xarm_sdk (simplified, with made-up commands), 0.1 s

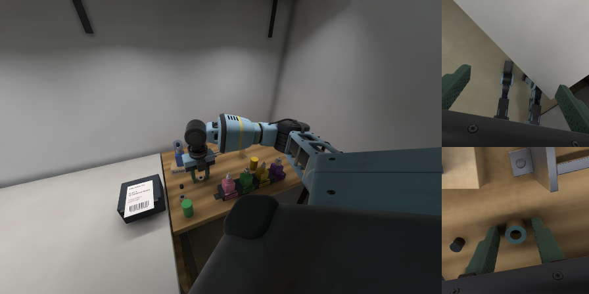R 480 -384 16, 0 0 -100, -56 -83 0, 43. L 442 134 272, 0 0 -100, 0 -100 0, 110. Head -57 34. Camera 184 -74 457, 45 -69 -57, -84 -54 0
right.set_servo_cartesian([479.5, -384.0, 16.1, -179.9, -0.2, -34.0])
right.set_gripper_position(331)
left.set_servo_cartesian([442.1, 133.8, 272.2, 179.9, 0.0, 0.1])
left.set_gripper_position(850)
head.move(-57.3, 34.4)

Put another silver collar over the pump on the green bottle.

right.set_servo_cartesian([479.5, -384.0, 16.1, -179.9, -0.3, -34.1])
right.set_gripper_position(22)
left.set_servo_cartesian([442.2, 133.7, 272.2, 180.0, 0.0, 0.2])
head.move(-57.2, 34.5)
